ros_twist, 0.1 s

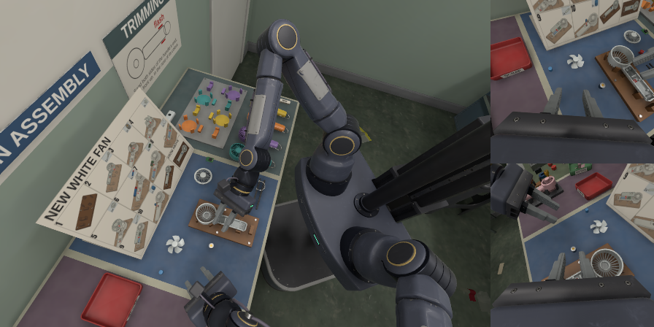R 483 -52 94, 52 50 -69, 56 -81 -17, 26. L 576 73 81, 30 -57 -77, -89 -46 0, 40. Base. Camera 537 106 773, -23 -44 -87, -96 27 12

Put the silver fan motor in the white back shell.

right_twist: {linear: {x: 0.079, y: 0.109, z: -0.036}, angular: {x: -0.37, y: -0.19, z: -0.36}}
right_gripper: {position: 0.026}
left_twist: {linear: {x: 0.002, y: 0.005, z: -0.002}, angular: {x: 0.00, y: 0.00, z: 0.00}}
left_gripper: {position: 0.040}
cmd_vel: {linear: {x: 0.000, y: 0.000}, angular: {z: 0.00}}
